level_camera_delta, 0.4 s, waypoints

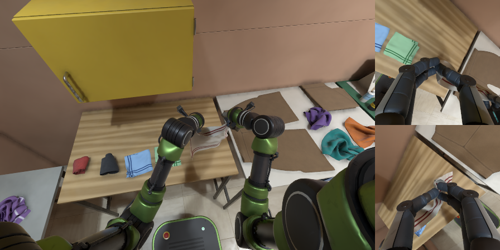R 189 590 435, -5 88 47, 76 34 -55, 0, tips 0 -6 142, 12 8 145, -12 7 144. L 15 591 413, -5 87 49, 80 -25 54, 0, tips 0 3 143, 12 -4 144, -12 -7 146. Base. Head -9 54. Camera 1654, 0 81 58, 100 0 0

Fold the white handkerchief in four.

R500491499502500500500t500505498i500495498m500495498 L498490501501500500500t500494497i500503498m500508497 B500500500 E500500
